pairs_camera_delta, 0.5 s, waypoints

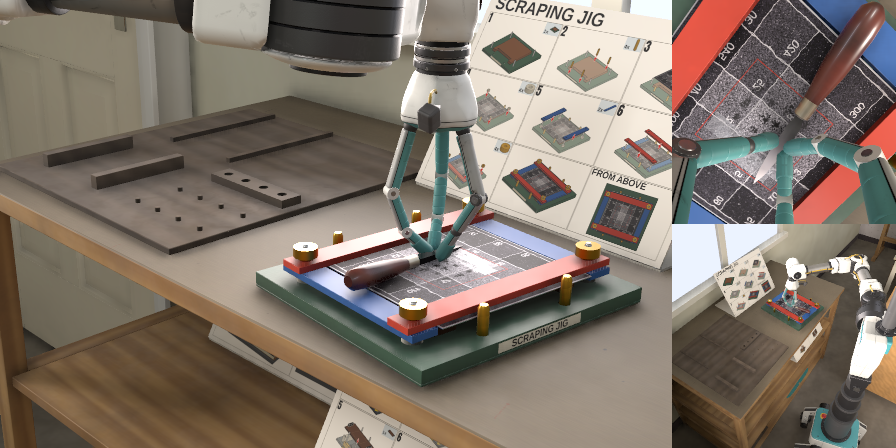R 109 27 1205, -2 94 33, -73 -24 64, 5, tips 0 -12 199, 2 5 198, -7 5 198. Base. Camera 508, 0 -93 -36

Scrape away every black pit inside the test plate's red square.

position x=-13 y=+1 z=+9 rotation rx=+0.0 ry=-8.2 rz=-2.7 grip=-5 thumb thumb_x=+0 thumb_y=+6 thumb_z=-1 index index_x=-5 index_y=-7 index_z=-2 middle middle_x=+5 middle_y=-3 middle_z=-1 | base forward=+0 left=-1 turn_left=+0.1
